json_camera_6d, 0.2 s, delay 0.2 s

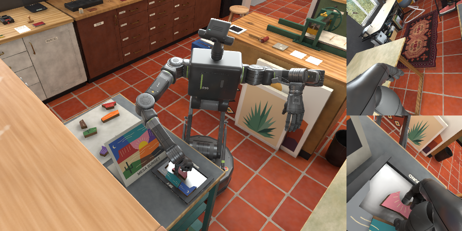R 36 299 1374, -16 82 54, 66 -32 68, 21, tips 15 21 125, 15 71 126, 6 43 74, -10 40 66, -22 39 59. L 552 25 1263, -1 73 68, 14 -68 72, 96, tips 15 12 123, 21 -106 124, 4 -106 125, -13 -107 122, -28 -104 102. Base. Camera 1913, 1 -73 -68
{"right": {"position": [0.036, 0.299, 1.374], "rotation": [-0.734, -0.469, 0.491, 0.660, -0.320, 0.680], "gripper": 0.021, "thumb": [0.015, 0.021, 0.125], "index": [0.015, 0.071, 0.126], "middle": [0.006, 0.043, 0.074], "ring": [-0.010, 0.040, 0.066], "little": [-0.022, 0.039, 0.059]}, "left": {"position": [0.552, 0.025, 1.263], "rotation": [-0.989, -0.107, 0.097, 0.144, -0.677, 0.722], "gripper": 0.096, "thumb": [0.015, 0.012, 0.123], "index": [0.021, -0.106, 0.124], "middle": [0.004, -0.106, 0.125], "ring": [-0.013, -0.107, 0.122], "little": [-0.028, -0.104, 0.102]}, "base": [0.000, 0.000, 0.000]}

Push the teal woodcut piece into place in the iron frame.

{"right": {"position": [0.025, 0.304, 1.364], "rotation": [-0.734, -0.470, 0.490, 0.640, -0.239, 0.730], "gripper": 0.021, "thumb": [0.015, 0.021, 0.125], "index": [0.015, 0.071, 0.126], "middle": [0.006, 0.043, 0.074], "ring": [-0.010, 0.040, 0.066], "little": [-0.021, 0.040, 0.058]}, "left": {"position": [0.552, 0.024, 1.264], "rotation": [-0.990, -0.106, 0.098, 0.144, -0.676, 0.723], "gripper": 0.096, "thumb": [0.015, 0.012, 0.123], "index": [0.021, -0.106, 0.124], "middle": [0.004, -0.106, 0.125], "ring": [-0.013, -0.107, 0.122], "little": [-0.028, -0.104, 0.102]}, "base": [0.000, 0.000, 0.000]}
